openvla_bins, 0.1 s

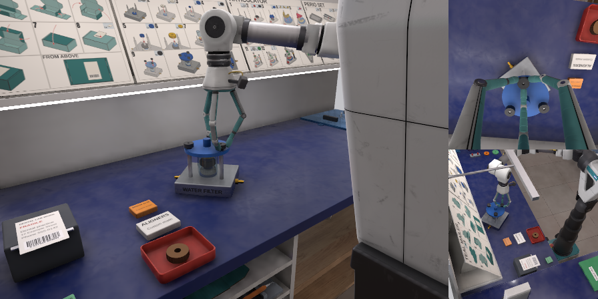R -9 -15 814, 2 94 34, -98 9 -20, 23, tips 0 -18 199, 16 10 200, -14 9 199. Base. Camera 408, -2 -94 -35

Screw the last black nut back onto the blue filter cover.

128 128 128 127 101 118 36 128 127 128 128 128 128 128 128 128 128 128 128
